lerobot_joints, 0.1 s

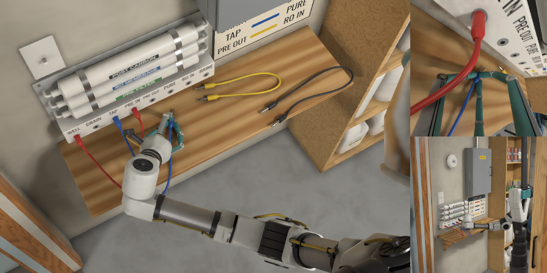R joints 29 -7 -45 71 -39 -90 145, 683 -76 795, 60 -54 -59, -36 -84 41, 10, tips 0 -12 199, 8 4 198, -11 9 200. Torso joints 354. Base. Camera 61 162 2092, 37 -21 -90, -49 -87 0
{"j1.pos": 29.3, "j2.pos": -6.7, "j3.pos": -45.3, "j4.pos": 70.7, "j5.pos": -39.4, "j6.pos": -90.3, "j7.pos": 144.5, "grip.pos": 6, "thumb_x.pos": 0.0, "thumb_y.pos": -11.8, "thumb_z.pos": 199.1, "index_x.pos": 7.6, "index_y.pos": 4.2, "index_z.pos": 198.4, "middle_x.pos": -10.9, "middle_y.pos": 8.7, "middle_z.pos": 199.7, "t1.pos": 354.2, "forward.pos": 0.0, "left.pos": 0.0, "turn_left.pos": 0.0}

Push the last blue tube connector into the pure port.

{"j1.pos": 29.4, "j2.pos": -6.8, "j3.pos": -45.1, "j4.pos": 71.5, "j5.pos": -39.5, "j6.pos": -91.3, "j7.pos": 143.6, "grip.pos": 0, "thumb_x.pos": 0.0, "thumb_y.pos": -6.7, "thumb_z.pos": 197.5, "index_x.pos": 2.7, "index_y.pos": 1.4, "index_z.pos": 196.6, "middle_x.pos": -2.9, "middle_y.pos": 1.8, "middle_z.pos": 196.3, "t1.pos": 354.1, "forward.pos": 0.0, "left.pos": 0.0, "turn_left.pos": 0.0}
